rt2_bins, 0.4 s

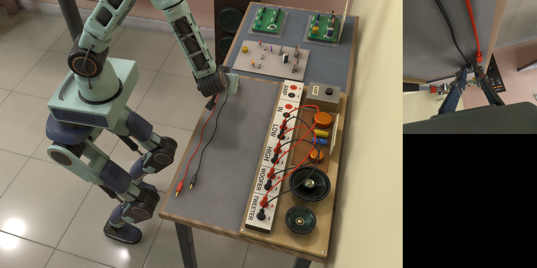R 449 158 873, 6 76 -65, -100 7 -1, 21. Base. Camera 630 -831 1801, -19 61 -77, 97 24 -5

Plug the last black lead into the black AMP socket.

0 128 129 128 129 128 128 255 128 128 128
